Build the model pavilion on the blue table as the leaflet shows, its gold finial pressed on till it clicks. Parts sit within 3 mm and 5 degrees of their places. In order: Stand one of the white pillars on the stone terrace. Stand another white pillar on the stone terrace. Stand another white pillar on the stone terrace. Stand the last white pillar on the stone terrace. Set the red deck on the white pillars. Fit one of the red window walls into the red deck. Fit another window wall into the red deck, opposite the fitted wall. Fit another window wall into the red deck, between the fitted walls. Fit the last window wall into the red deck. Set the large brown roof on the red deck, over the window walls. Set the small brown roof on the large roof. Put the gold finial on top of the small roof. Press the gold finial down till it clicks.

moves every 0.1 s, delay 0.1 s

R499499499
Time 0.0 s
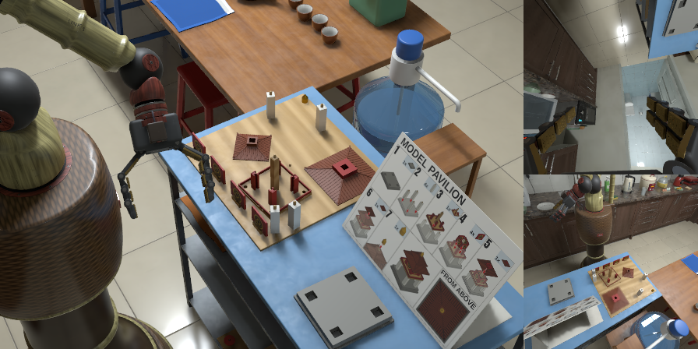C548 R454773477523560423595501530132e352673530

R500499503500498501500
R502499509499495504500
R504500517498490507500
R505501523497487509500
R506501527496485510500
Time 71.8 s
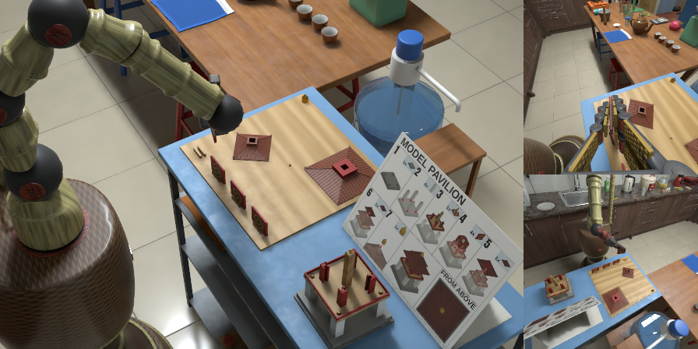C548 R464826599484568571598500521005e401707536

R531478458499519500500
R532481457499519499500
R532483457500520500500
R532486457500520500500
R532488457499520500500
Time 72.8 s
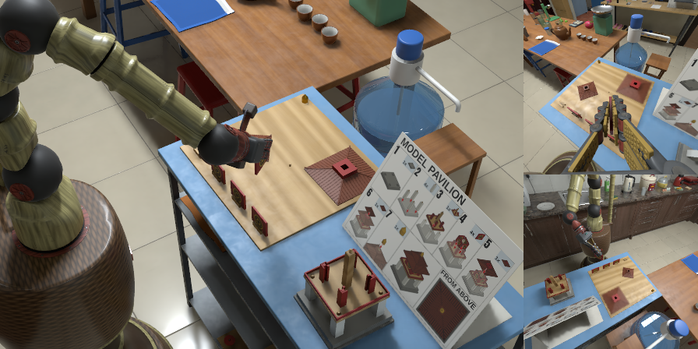C548 R497812556532569565589501455005e391702526

R534496454499520499500
R533497453499519500500
R533498453499518500500
R534501453500518499500
R534502454499517499500
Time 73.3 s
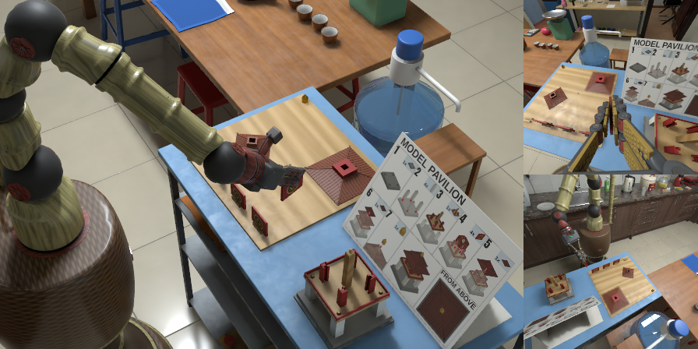C548 R514810532551569552571501429005e395703522

R533504454499516499500
R532505454499515500500
R531509455500512499500
R529511458499509499500
R524514464499506499500
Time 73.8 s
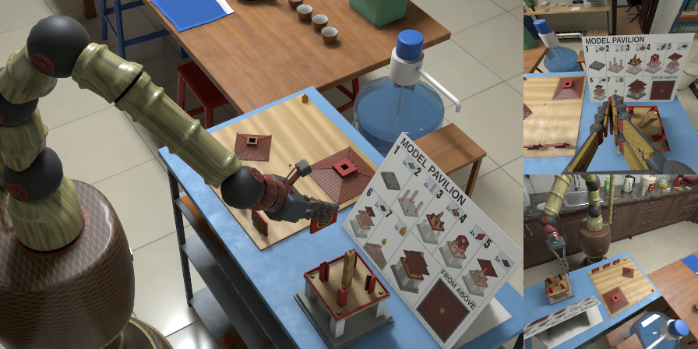C548 R531814509562569538552501414005e405706515

R519514473
R511515484
R504513493
R500508498
R498502500500500500500
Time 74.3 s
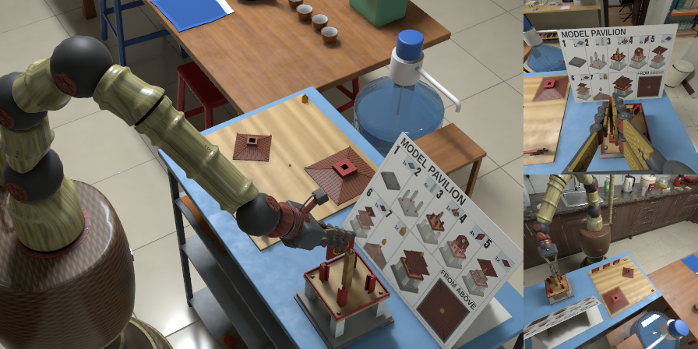C548 R539821499564569535548500413005e415712509

hold
hold
hold
R499498501
hold
R498497502
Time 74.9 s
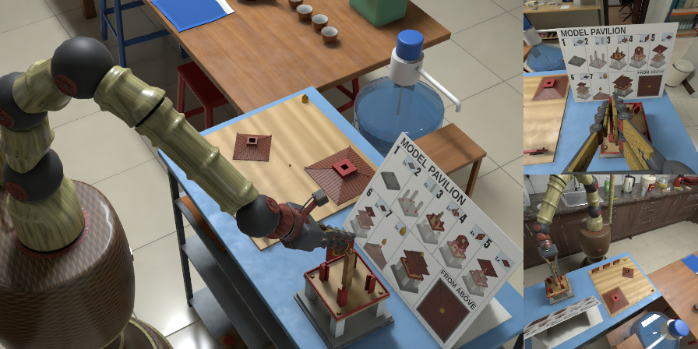C548 R538822499564569535549500413005e416713509

hold
hold
hold
R499500501
R499502501
R499504501
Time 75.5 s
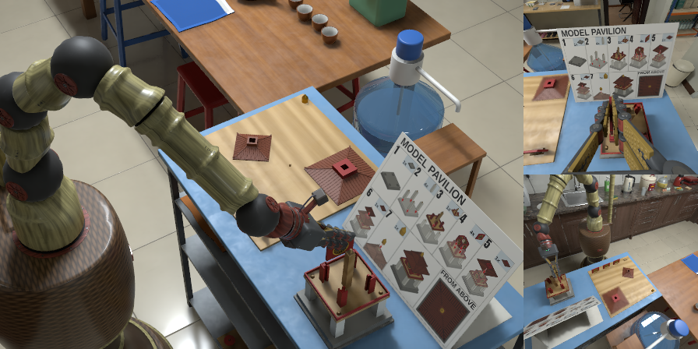C548 R538822500564569535549500413005e415713509

R499504500
R498504500
R498504500
R498504501
R499504501
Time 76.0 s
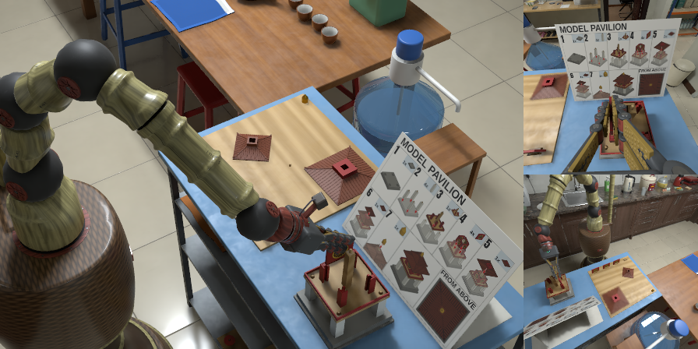C548 R538825500564569535549500413005e417714508

R499506501
R498509501
R498513500
R499515500
R499515500
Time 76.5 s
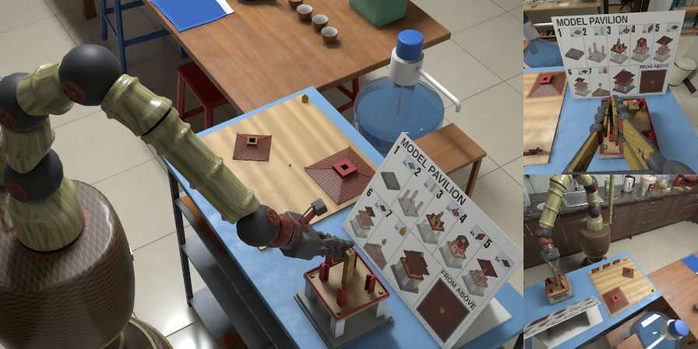C548 R538830500563569535549500413005e419716508

R499514501500500500500
R498512501
R498509501
R498506500
R498504500
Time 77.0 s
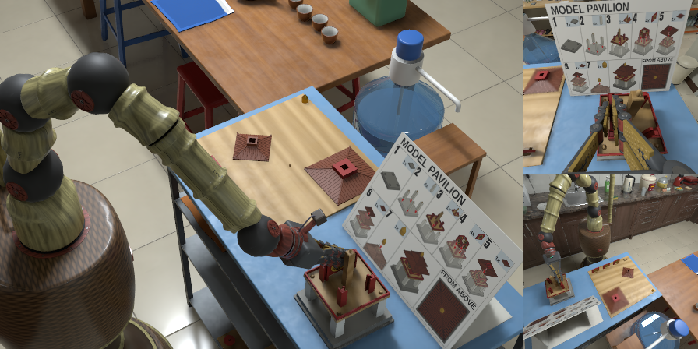C548 R538837500563569535549500413005e422719506

hold
hold
R499500501500500500510
R499499501500500500504
hold
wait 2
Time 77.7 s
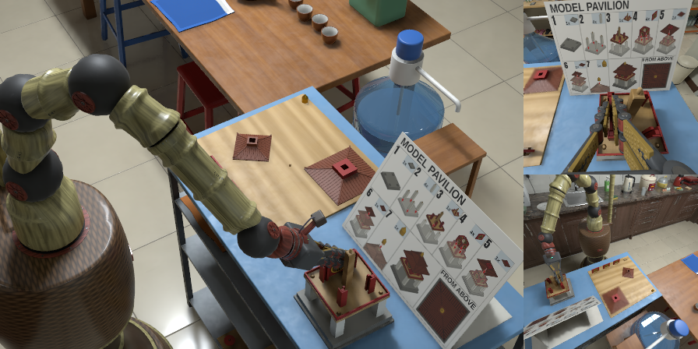C548 R538838500563569535549500413006e422720506

hold
hold
hold
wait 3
R496490499
R492482499
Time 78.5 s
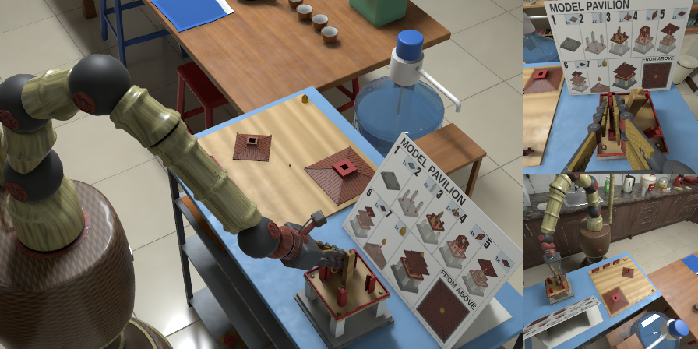C548 R538838500563569535549500413010e422720506

R488479504
R484483512
R478488525500498500500
R471492536500495500516
R467497543500489500500
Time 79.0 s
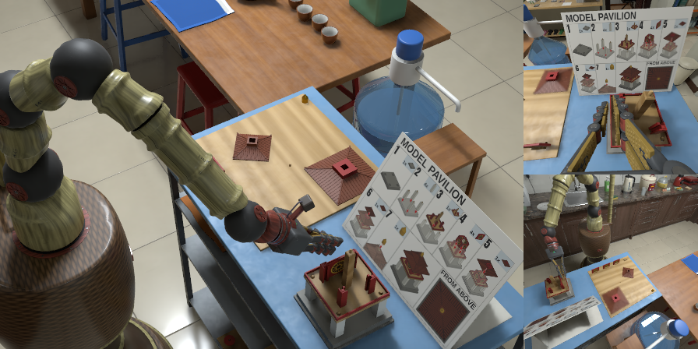C548 R531831506563569536550500413010e415714510

R467499543500483500500
R470501541500480501500
R472502538501479501500
R473502536501479501500
R473503534501480500500
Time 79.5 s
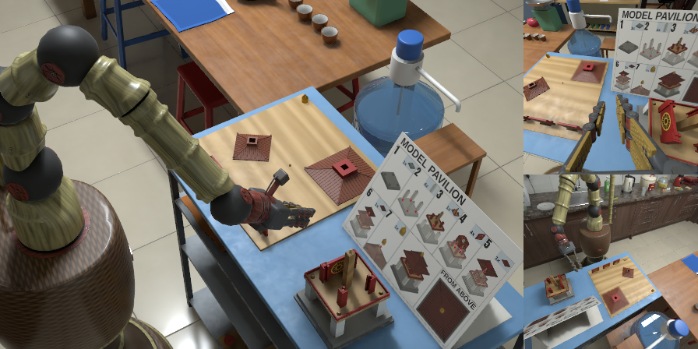C548 R515831526550569553573500431026e409711515

R475503533500480500500
R476504532500479500500
R477504530500479501500
R477504530501480501500
R478503529501480500500
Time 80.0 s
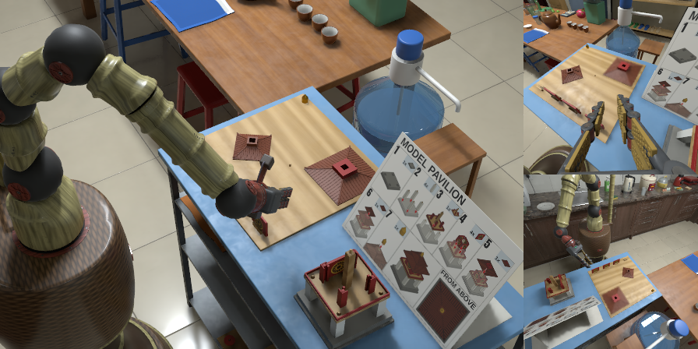C548 R503834542528569566592500460026e411712517

R477504529501480500500
R477504529500480500500
R477505530500480500500
R478505530500480500500
R477505530501480501500
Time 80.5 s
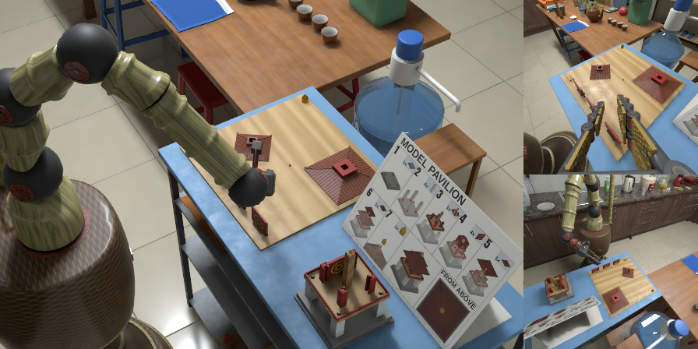C548 R492837557504569572600500494026e416714520

R477505530501480500500
R476506530501480500500
R475508531500480500500
R475508533500481500500
R474510535500481500500
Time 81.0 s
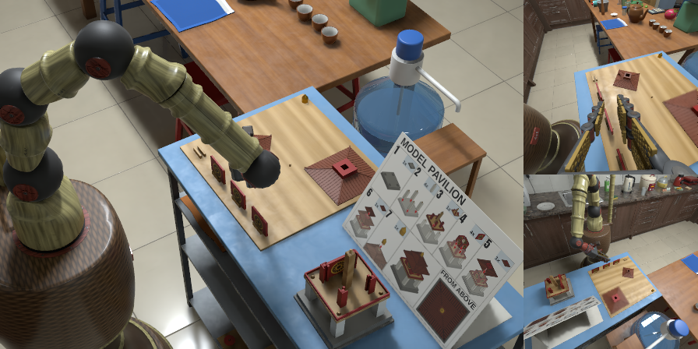C548 R480841573478569569596500529026e422717526

R473511535501482500500
R476513531501484500500
R479514526500488500500
R486513518500493500500
R491511510501496500500
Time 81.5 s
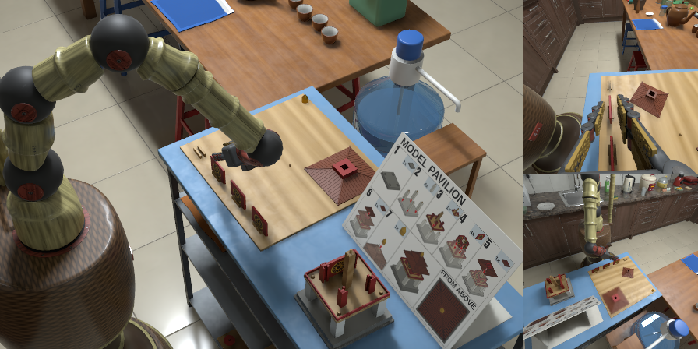C548 R469848589460569561584501554026e427721536

R496506503
hold
hold
hold
hold
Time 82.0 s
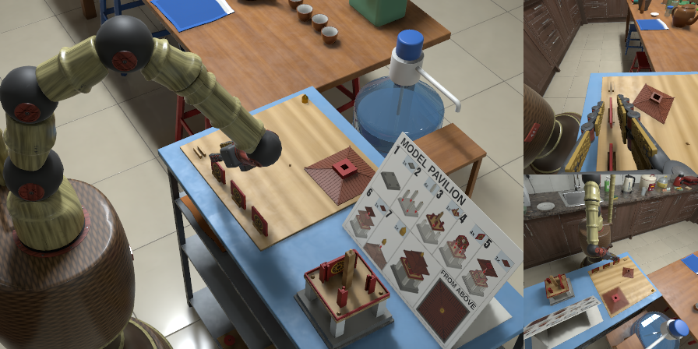C548 R467851590459568561583500556026e429723538

hold
R500499499
hold
R499499499
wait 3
R497507502500501500500
R494515506500502500500
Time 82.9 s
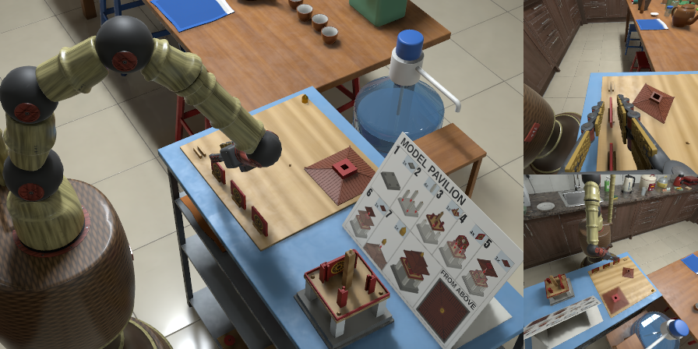C548 R468851590459568561583500556026e429723538

R492520508
R493518509500501500500
R495514507
R496509504500500500474
R498504502
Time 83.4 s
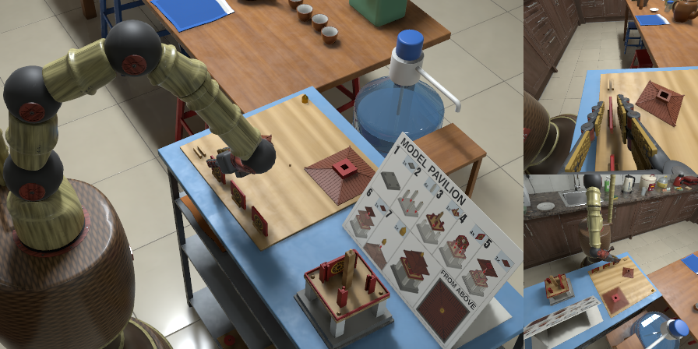C548 R465860594460568561584501554026e432727540

hold
R499499500
hold
hold
hold
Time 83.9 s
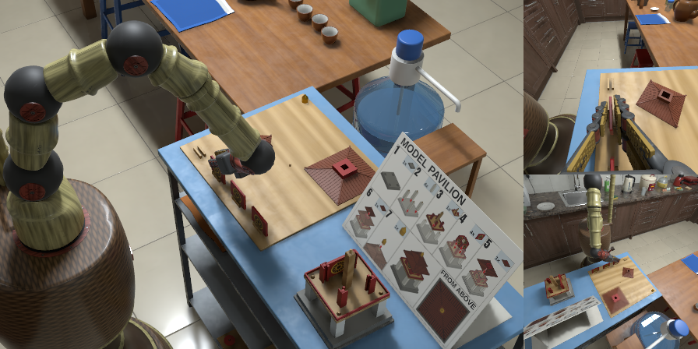C548 R464861594460568561584501554009e433728541

hold
R499489499
R500478499500501500500
R501462498500504499500
R501453497500507500500
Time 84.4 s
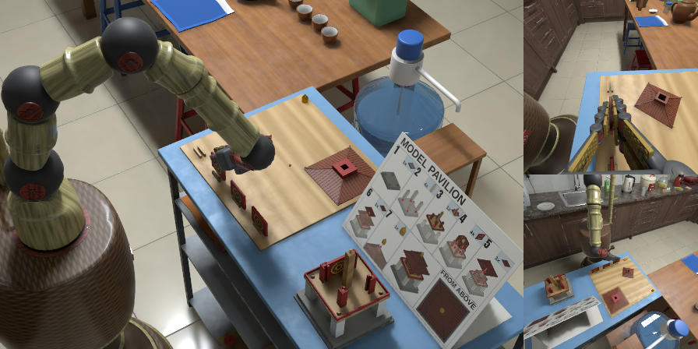C548 R465856594461568562585501553005e430725540

R504445494500509500500
R507445490500511501500
R511446485500512501500
R513448481500513501500
R516450477500513500500
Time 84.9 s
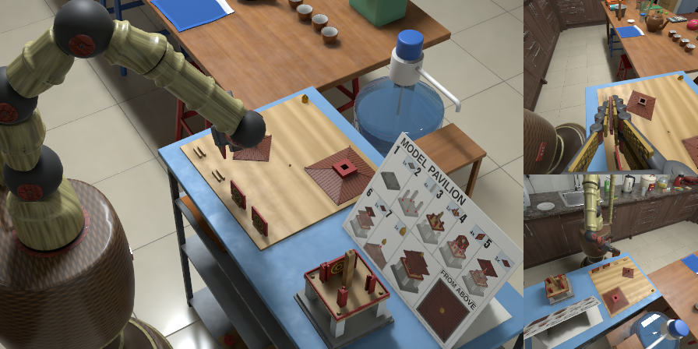C548 R468829590473568568593501536005e412711535

R518453474500514500500
R521457470500515500500
R523460468500515500500
R525464465500515500500
R527466463500516500500
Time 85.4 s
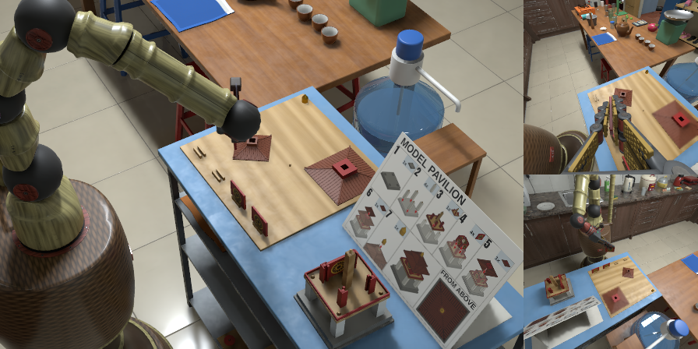C548 R479807575491568573599501511005e398703529

R528470461500517500500
R528473459500517500500
R529477458500517499500
R530480457500518499500
R531483457499518500500
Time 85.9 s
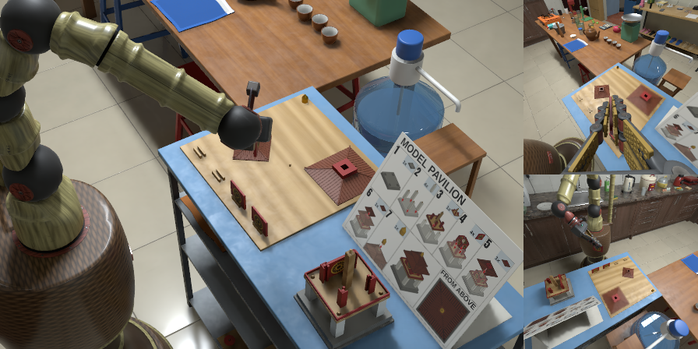C548 R494793554513568572598501482005e393701525

R532485456499518500500
R532488455500518500500
R532491455500518499500
R532494455499517499500
R532496455499517499500
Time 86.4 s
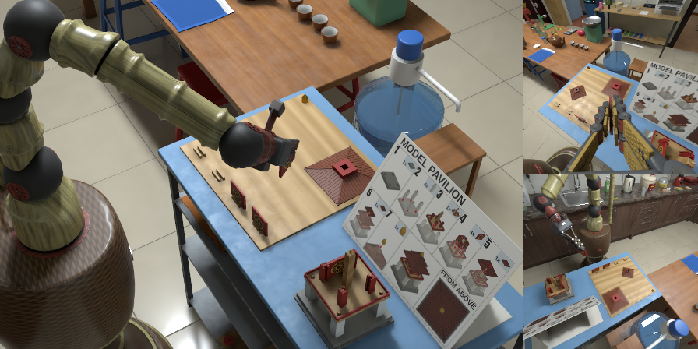C548 R511788531534568565588501453005e395701520

R532500454500517499500
R532503455500517499500
R532506455499516499500
R532509456499515500500
R531513457499514500500
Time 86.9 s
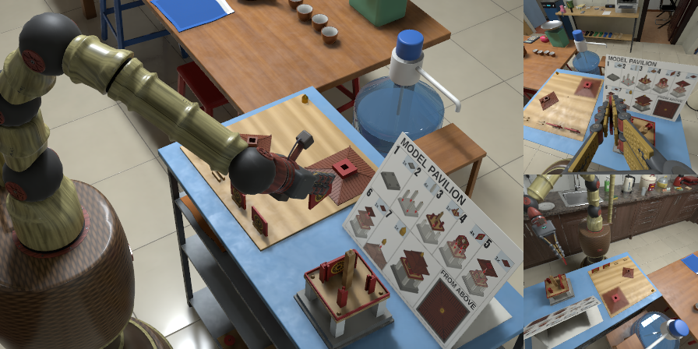C548 R528789508551568553572501430005e403704514

R530518458499514499500
R529524460500514499500
R526530463500513499500
R522537470499510499500
R517542477499508499500
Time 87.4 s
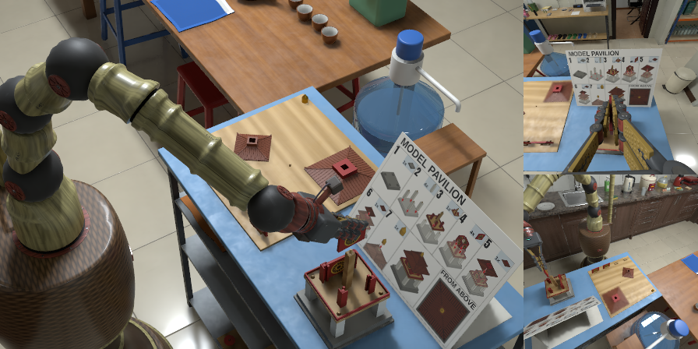C548 R544801487561568540554501416005e415710505

R510543488499505499500
R504538496
R499529502
R498519503
R498509502
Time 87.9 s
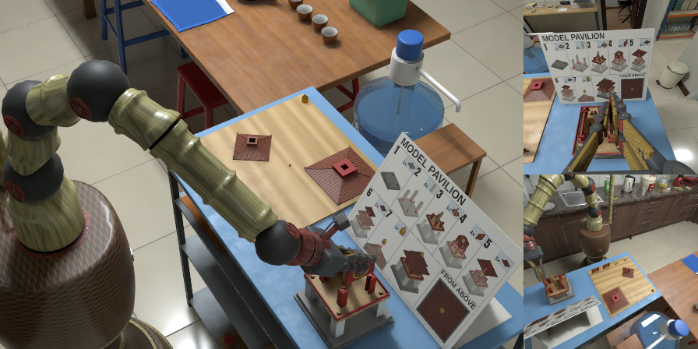C548 R548820482564568536549500413005e423718500

hold
hold
R498499501
hold
R499500501
R499502500
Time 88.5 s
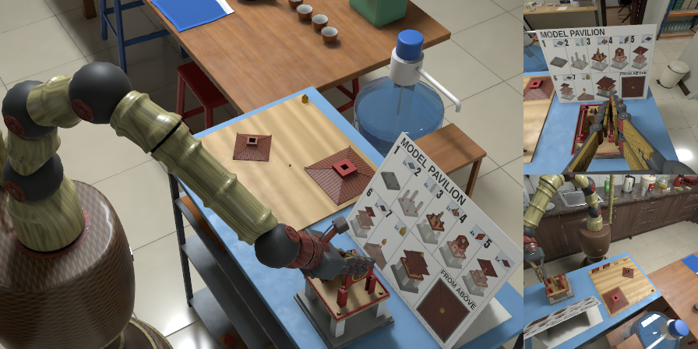C548 R548822483564568536549500413005e424719500

R499503500
R498503500
R498503500500500500500
R498504501
R499504501
